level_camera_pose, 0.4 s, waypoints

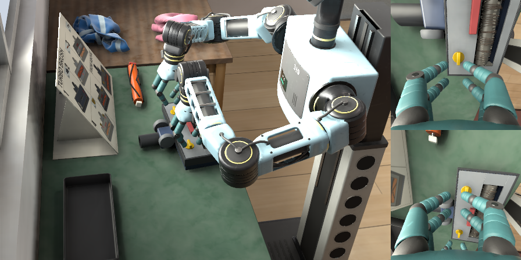R -46 994 1366, -10 99 -6, 92 11 37, 17, tips 19 -17 130, 19 17 130, -19 17 130, -19 -17 130. L 20 1008 1194, 0 100 0, 96 0 29, 25, tips 19 20 131, 19 -21 131, -19 -21 131, -19 22 131. Base. Camera 1905, 2 63 77, 100 -4 0
R488749591490599494592511537017t500500500i500500500m500500500r500500500 L505752549500600500596500529025t500500500i500500500m500500500r500500500 B500500500

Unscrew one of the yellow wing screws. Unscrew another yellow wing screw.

R493752589500600500596500529026t500496502i500504502m500504502r500496502 L505752549500600500596500529026t500501500
